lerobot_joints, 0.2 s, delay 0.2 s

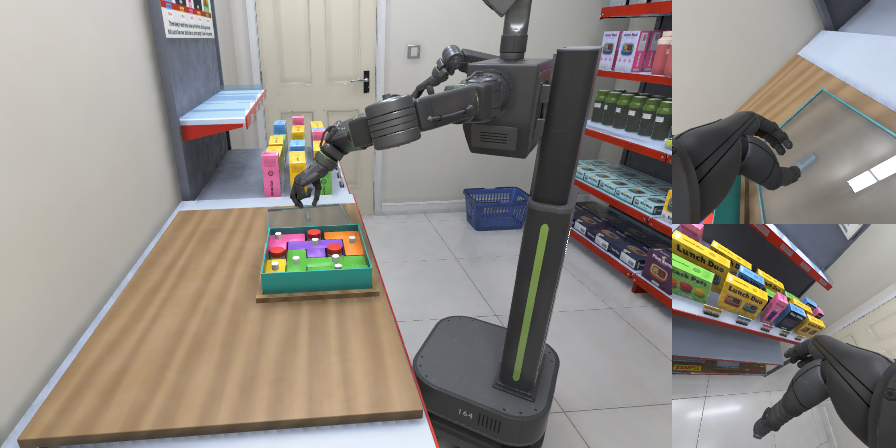R joints 122 92 -107 133 -105 74 -137, 418 -336 241, 0 0 -100, 100 0 0, 81, tips 13 -10 103, 18 89 104, 3 90 105, -11 90 102, -24 88 86. L joints 86 79 -105 122 41 -75 96, 456 389 78, -1 0 -100, -75 -67 0, 23, tips 13 -21 104, 20 -57 105, 5 -57 105, -8 -34 56, -18 -33 51. Torso joints 692. Base. Camera -195 1268 490, 49 -77 -40, -85 -53 -2
{"right_j1.pos": 122.3, "right_j2.pos": 92.0, "right_j3.pos": -107.0, "right_j4.pos": 133.0, "right_j5.pos": -105.1, "right_j6.pos": 74.3, "right_j7.pos": -136.9, "right_grip.pos": 100, "right_thumb_x.pos": 12.6, "right_thumb_y.pos": -10.4, "right_thumb_z.pos": 103.3, "right_index_x.pos": 17.7, "right_index_y.pos": 89.0, "right_index_z.pos": 104.3, "right_middle_x.pos": 3.3, "right_middle_y.pos": 89.6, "right_middle_z.pos": 105.3, "right_ring_x.pos": -10.5, "right_ring_y.pos": 89.9, "right_ring_z.pos": 102.2, "right_little_x.pos": -23.7, "right_little_y.pos": 87.9, "right_little_z.pos": 85.8, "left_j1.pos": 85.7, "left_j2.pos": 79.4, "left_j3.pos": -104.5, "left_j4.pos": 121.6, "left_j5.pos": 41.0, "left_j6.pos": -75.1, "left_j7.pos": 95.7, "left_grip.pos": 29, "left_thumb_x.pos": 12.8, "left_thumb_y.pos": -21.4, "left_thumb_z.pos": 104.2, "left_index_x.pos": 19.8, "left_index_y.pos": -57.3, "left_index_z.pos": 105.2, "left_middle_x.pos": 5.4, "left_middle_y.pos": -57.3, "left_middle_z.pos": 104.9, "left_ring_x.pos": -8.1, "left_ring_y.pos": -34.0, "left_ring_z.pos": 55.7, "left_little_x.pos": -18.1, "left_little_y.pos": -33.0, "left_little_z.pos": 50.6, "t1.pos": 692.2, "forward.pos": 0.0, "left.pos": 0.0, "turn_left.pos": 0.0}

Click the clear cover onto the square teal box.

{"right_j1.pos": 122.3, "right_j2.pos": 92.0, "right_j3.pos": -107.0, "right_j4.pos": 133.0, "right_j5.pos": -105.1, "right_j6.pos": 74.3, "right_j7.pos": -136.9, "right_grip.pos": 100, "right_thumb_x.pos": 12.5, "right_thumb_y.pos": -10.3, "right_thumb_z.pos": 103.3, "right_index_x.pos": 17.8, "right_index_y.pos": 89.0, "right_index_z.pos": 104.3, "right_middle_x.pos": 3.3, "right_middle_y.pos": 89.6, "right_middle_z.pos": 105.3, "right_ring_x.pos": -10.6, "right_ring_y.pos": 89.9, "right_ring_z.pos": 102.2, "right_little_x.pos": -23.7, "right_little_y.pos": 87.8, "right_little_z.pos": 85.8, "left_j1.pos": 83.5, "left_j2.pos": 77.6, "left_j3.pos": -105.5, "left_j4.pos": 120.2, "left_j5.pos": 38.5, "left_j6.pos": -73.9, "left_j7.pos": 98.4, "left_grip.pos": 29, "left_thumb_x.pos": 13.0, "left_thumb_y.pos": -21.2, "left_thumb_z.pos": 104.2, "left_index_x.pos": 19.8, "left_index_y.pos": -57.5, "left_index_z.pos": 105.1, "left_middle_x.pos": 5.4, "left_middle_y.pos": -56.6, "left_middle_z.pos": 104.6, "left_ring_x.pos": -8.1, "left_ring_y.pos": -34.0, "left_ring_z.pos": 55.7, "left_little_x.pos": -18.0, "left_little_y.pos": -33.0, "left_little_z.pos": 50.7, "t1.pos": 692.2, "forward.pos": 0.0, "left.pos": -0.1, "turn_left.pos": 0.0}
